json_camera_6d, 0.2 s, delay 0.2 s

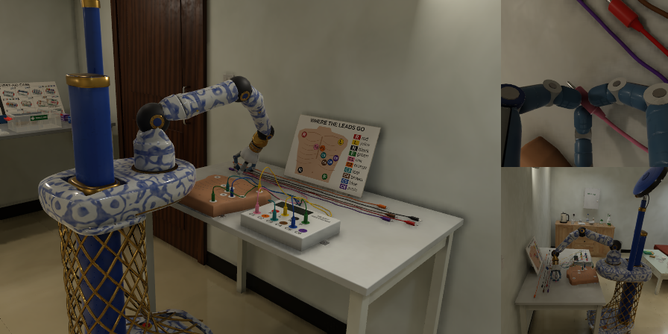R -53 21 2020, -47 69 55, 66 69 -30, 10, tips 0 -12 130, 12 6 132, -12 5 132. Base. Camera 614, 3 -96 -28
{"arm": {"position": [-0.053, 0.021, 2.020], "rotation": [0.588, -0.217, 0.779, 0.656, 0.691, -0.302], "gripper": 0.010, "thumb": [0.000, -0.012, 0.130], "index": [0.012, 0.006, 0.132], "middle": [-0.012, 0.005, 0.132]}, "base": [0.000, 0.000, 0.000]}

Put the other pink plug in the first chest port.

{"arm": {"position": [-0.053, 0.006, 2.013], "rotation": [0.587, -0.215, 0.781, 0.655, 0.692, -0.302], "gripper": 0.000, "thumb": [0.000, -0.012, 0.131], "index": [0.007, 0.004, 0.129], "middle": [-0.008, 0.005, 0.129]}, "base": [0.000, 0.000, 0.000]}
